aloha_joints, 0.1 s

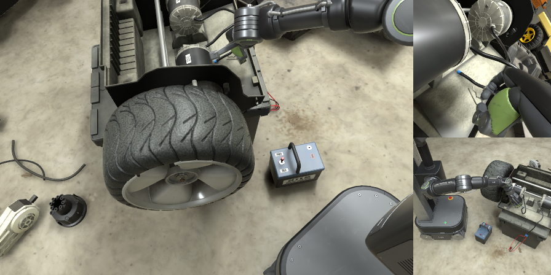R joints 115 14 39 65 -81 -56 70, 642 -118 422, -12 -7 -99, 90 -42 -8, 2, tips 18 36 98, 22 59 96, 7 50 65, -12 47 59, -26 44 54. Torso joints 268. Camera 172 295 1119, 42 -23 -88, -63 -77 -10
[2.004, 0.238, 0.676, 1.128, -1.417, -0.974, 1.224, 0.02, 0.018, 0.036, 0.098, 0.022, 0.059, 0.096, 0.007, 0.050, 0.065, -0.012, 0.047, 0.059, -0.026, 0.044, 0.054, 0.268]

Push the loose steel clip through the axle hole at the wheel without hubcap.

[1.993, 0.296, 0.762, 1.143, -1.493, -1.028, 1.213, 0.00, 0.019, 0.040, 0.096, 0.022, 0.058, 0.095, 0.007, 0.050, 0.065, -0.012, 0.047, 0.059, -0.026, 0.044, 0.054, 0.268]
